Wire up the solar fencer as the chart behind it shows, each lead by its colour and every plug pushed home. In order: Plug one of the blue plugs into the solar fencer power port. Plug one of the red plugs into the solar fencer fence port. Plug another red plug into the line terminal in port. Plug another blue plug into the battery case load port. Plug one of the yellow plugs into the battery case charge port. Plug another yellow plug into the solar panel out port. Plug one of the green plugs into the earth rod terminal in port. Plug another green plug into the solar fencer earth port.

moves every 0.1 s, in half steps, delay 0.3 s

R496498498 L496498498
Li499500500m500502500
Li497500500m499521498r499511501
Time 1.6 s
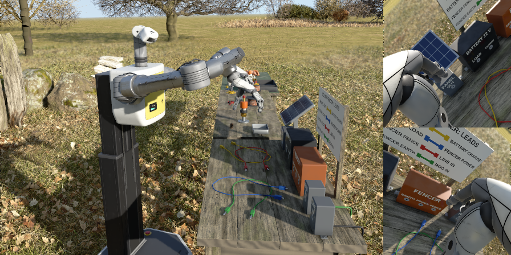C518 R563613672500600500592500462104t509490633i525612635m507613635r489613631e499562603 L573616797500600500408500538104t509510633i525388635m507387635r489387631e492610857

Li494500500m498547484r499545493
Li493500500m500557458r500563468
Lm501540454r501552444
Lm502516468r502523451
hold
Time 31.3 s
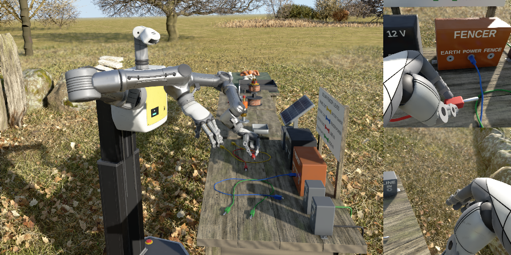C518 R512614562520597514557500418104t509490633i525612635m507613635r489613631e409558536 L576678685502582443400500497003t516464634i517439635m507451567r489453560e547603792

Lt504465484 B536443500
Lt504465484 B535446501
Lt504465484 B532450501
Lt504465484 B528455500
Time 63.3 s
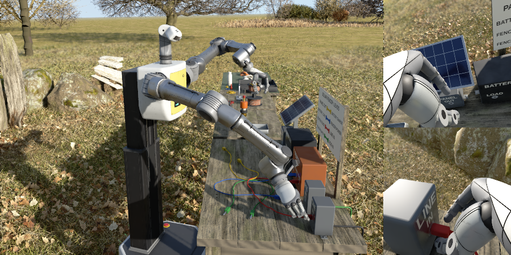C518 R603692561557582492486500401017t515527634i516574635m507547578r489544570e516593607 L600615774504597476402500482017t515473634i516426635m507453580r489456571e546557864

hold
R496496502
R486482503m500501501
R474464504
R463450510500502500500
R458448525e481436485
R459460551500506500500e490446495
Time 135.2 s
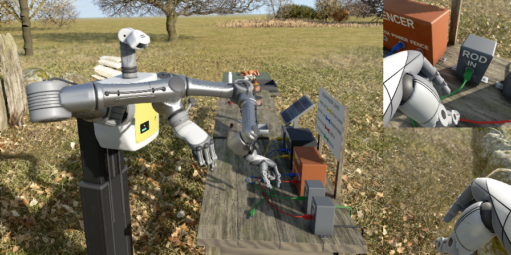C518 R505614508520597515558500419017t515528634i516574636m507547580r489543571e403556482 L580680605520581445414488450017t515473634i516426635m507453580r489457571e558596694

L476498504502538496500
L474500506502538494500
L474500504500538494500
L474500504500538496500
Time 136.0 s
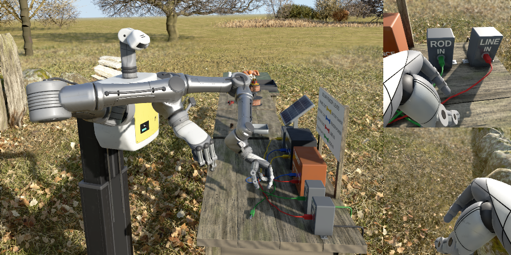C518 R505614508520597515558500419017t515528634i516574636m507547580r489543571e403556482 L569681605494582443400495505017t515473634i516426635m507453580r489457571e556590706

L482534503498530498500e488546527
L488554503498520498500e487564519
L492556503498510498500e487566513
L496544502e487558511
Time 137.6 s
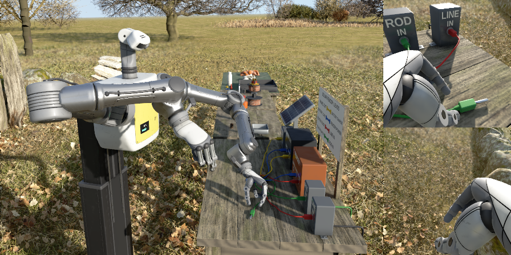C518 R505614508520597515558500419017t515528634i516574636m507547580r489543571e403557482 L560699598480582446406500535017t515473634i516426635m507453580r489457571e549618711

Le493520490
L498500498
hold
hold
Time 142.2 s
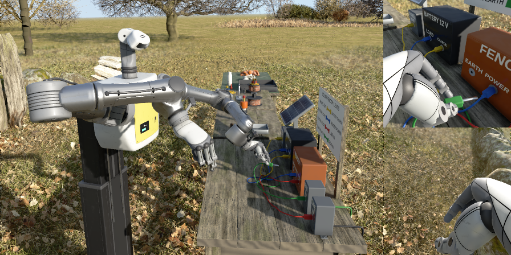C518 R506614508520597515558500419017t515528634i516574636m507547580r489543571e403557482 L590679667554581478464500407002t516462633i518437635m507452568r489453560e539613733

L548534529500478500500t504466484e520496469
L547538515t504466484e514514469
L540538503500496500500t504466484e510522471
L532532500500498500500t504466484
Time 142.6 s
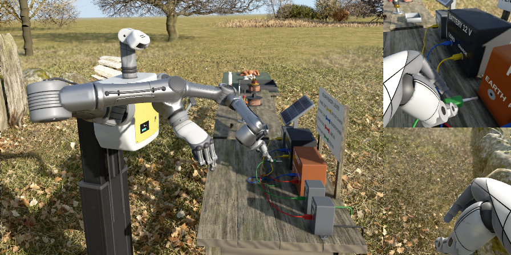C518 R505614508521597514558500419017t515528634i516574636m507547580r489543571e403557482 L598682678557581492487500401002t516462633i518437635m507452568r489453560e543608729

L524524496t504466484
L512512499t504466484
L502504500t504466484
Lt504466484
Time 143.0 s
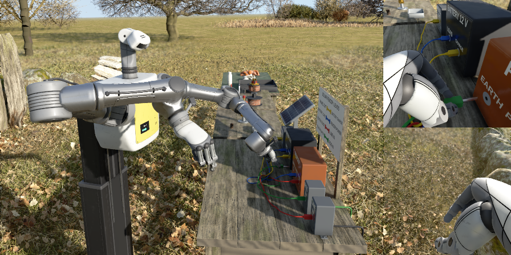C518 R506614508520597514558500419017t515528634i516574636m507547580r489543571e403557482 L607690679557582495491500400002t516462633i518437635m507452568r489453560e545612724

Lt503466484
Lt503466484
L504498500500498498500t503466484
L508498497500494496500t503466484
L512498497t503466484
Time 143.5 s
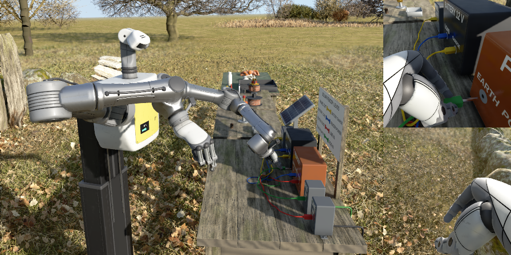C518 R505614508520597514558500419017t515528634i516574636m507547580r489543571e403557482 L608692678557582495491500400002t516462633i518437635m507452568r489453560e545612724

L514498497t503466484
L516498497t503466484
L516498499t503466484
L516500499t503466484
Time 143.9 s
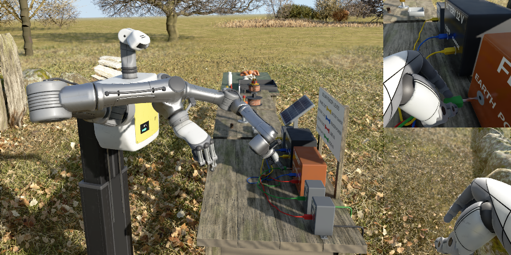C518 R506614508520597515558500419017t515528634i516574636m507547580r489543571e403557482 L610692678559581496494500400002t516462633i518437635m507452568r489453560e546613722

L516500499t503466484
L518498499t503466484
L522498499t503466484
L520500499t503466484
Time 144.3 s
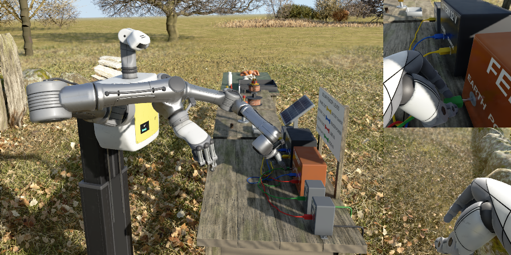C518 R505614508520597514558500419017t515528634i516574636m507547580r489543571e403557482 L613692677558581496494500400002t516462633i517437635m507452568r489453560e547613720

L522500499t503466484
L528500498t503466484
L528502498t504466483
Lt504466483
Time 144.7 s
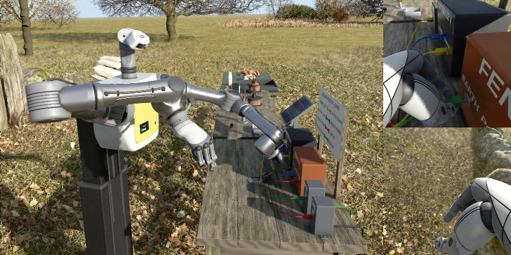C518 R505614508521597515558500419017t515528634i516574636m507547580r489543571e403557482 L616692677558581496493500400002t516462633i517437635m507452568r489453560e547613718

L514500499t504466484
Lt504466484
Lt504466484
Lt504466484
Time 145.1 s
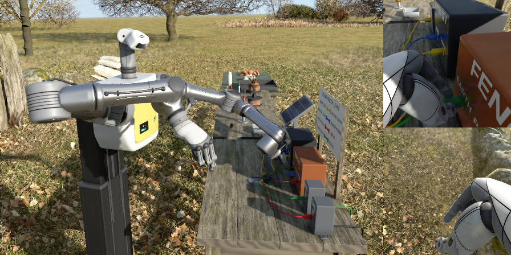C518 R505614508521597515558500419017t515528634i516574636m507547580r489543571e403557481 L618692677558581496493500400002t517462633i517437635m507452568r489453560e548614717

L504498502t504466484
L496498502t504466484
L494498502t504466484
Lt504466484
Lt504466484
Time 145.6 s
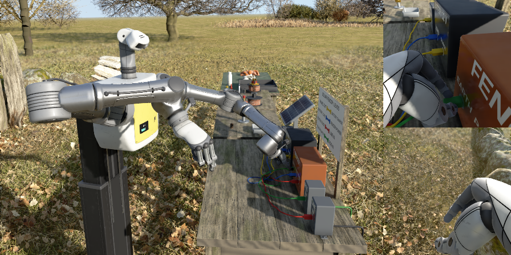C518 R506614508520597515558500419017t515528634i516574636m507547580r489543571e403557481 L618692677558581496493500400001t517462633i517437635m507452568r489453560e548613718

Lt504466484
L498498500t503473489i505527487
Lt501491497i501510497
L498498500t500501500i500499500
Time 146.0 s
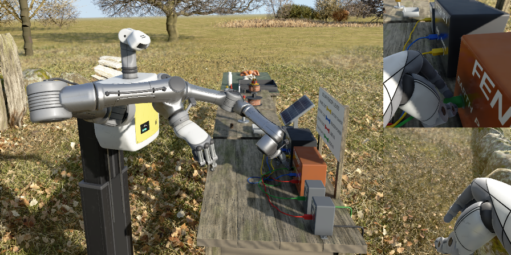C518 R506614508520597514558500419017t515528634i516574636m507547580r489543571e403557482 L618692677559581496493500400002t516462633i517437635m507452568r489453560e548613718

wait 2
Lt500500499i500500499
Lt500502500i500498500
Lt499507500i500493500m500501503r500501503
Lt498510501i499490500m500501505r500503507
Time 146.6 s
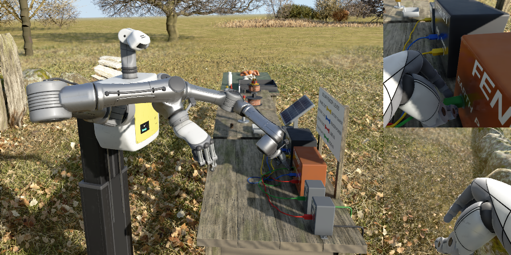C518 R506614508520597515558500419017t515528634i516574636m507547580r489543571e403557482 L618692677559581496493500400005t516465633i517434635m507452568r489453560e547613718

Lt498509501i499491500m500503506r500503507
Lm499501508r500502507
Lm499500507
Lr500500503
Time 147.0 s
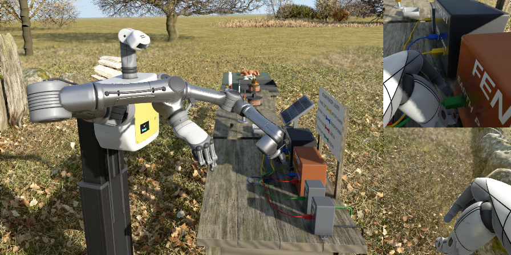C518 R505614508520597515558500419017t515528634i516574636m507547580r489543571e403557482 L618692677559581496493500400018t515474634i516425635m507453573r489456566e547613718

hold
Lm500499501
hold
hold
L488482503t500503500i500497500m500500501
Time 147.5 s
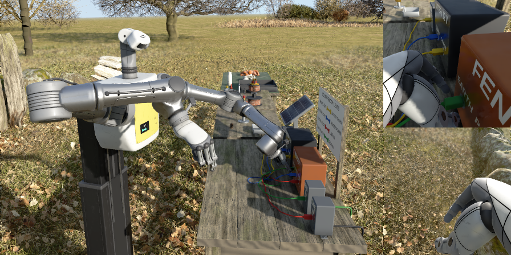C518 R506614508520597515558500419017t515528634i516574636m507547580r489543571e403557482 L618692677559581496493500400022t514476634i516422635m507453579r489456571e547613718

L476466504t499506500i500494500
L466452506t499509500i500491500
L460446507t498511500i500490500
L452440505
L444436506i500496500e499448522
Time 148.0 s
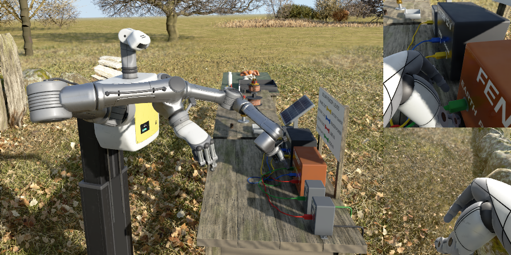C518 R506614508520597515558500419017t515528634i516574636m507547580r489543571e403557482 L613686677559581496493500400030t513482634i516416635m507453580r489456571e547610722

L434434508e498440526
L429432511e497438520
L427432511e495440520
L427434511e497434512
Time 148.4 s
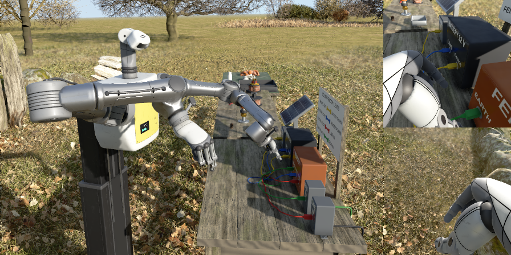C518 R506614508520597515558500419017t515528634i516574636m507547580r489543571e403557482 L602672679559581496493500400042t512490634i516409635m507453580r489456571e546599728

L431438511e497438510
L438442508e496444504
L452456507e498456500
L468472504e500468498
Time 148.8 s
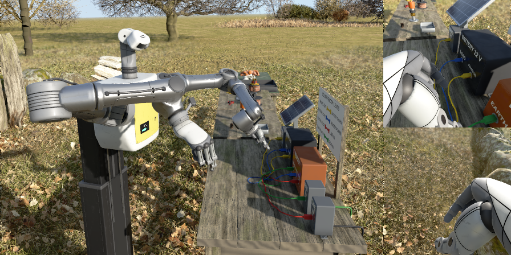C518 R505614508520597515558500419017t515528634i516574636m507547580r489543571e403557482 L587659681559580496493500400042t512490634i516409635m507453580r489456571e544585732

L484484503
hold
hold
hold
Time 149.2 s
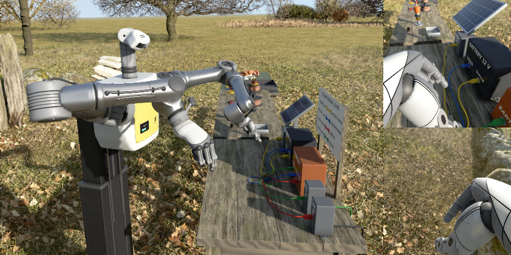C518 R505614508520597515558500419017t515528634i516574636m507547580r489543571e403557482 L579652682559581496493500400042t512490634i516409635m507453580r489456571e544578733

hold
hold
hold
hold
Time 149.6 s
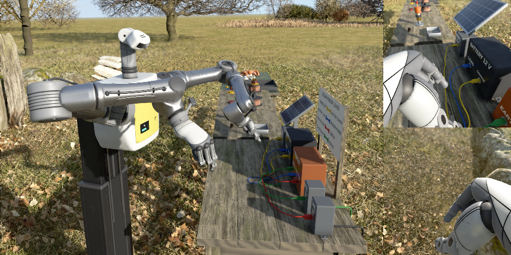C518 R506614508520597515558500419017t515528634i516574636m507547580r489543571e403557482 L579652682559581496493500400042t512490634i516409635m507453580r489456571e544578733

hold
hold
hold
hold
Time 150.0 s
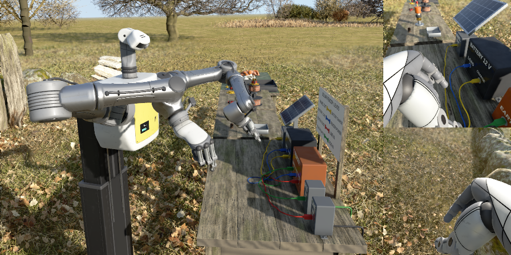C518 R506614508520597515558500419017t515528634i516574636m507547580r489543571e403557482 L579652682559581496493500400042t512490634i516409635m507453580r489456571e544578733

hold
hold
hold
hold
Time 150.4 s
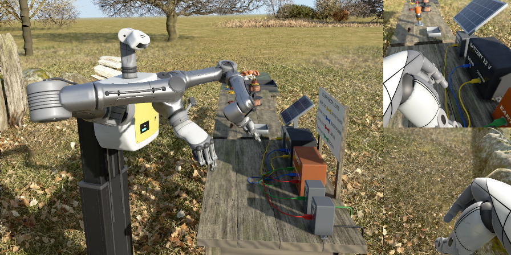C518 R506614508520597515558500419017t515528634i516574636m507547580r489543571e403557482 L579652682559581496493500400042t512490634i516409635m507453580r489456571e544578733

done
